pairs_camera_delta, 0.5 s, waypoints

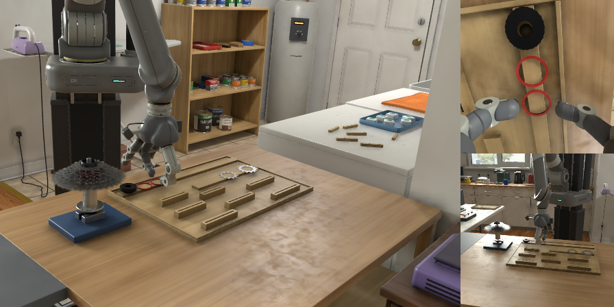R -188 66 1320, -7 94 33, -61 -30 73, 45, tips 0 -35 158, 30 125 157, 0 33 160, -30 122 159. Base. Camera 529, 7 -94 -32

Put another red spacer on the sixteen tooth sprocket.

position x=+0 y=+6 z=+3 rotation rx=+0.2 ry=-0.2 rz=+0.0 grip=-6 thumb thumb_x=+0 thumb_y=+6 thumb_z=+0 index index_x=+0 index_y=+0 index_z=+0 middle middle_x=+0 middle_y=-5 middle_z=+0 ring ring_x=+0 ring_y=+2 ring_z=-2 | base forward=+0 left=+0 turn_left=+0.0
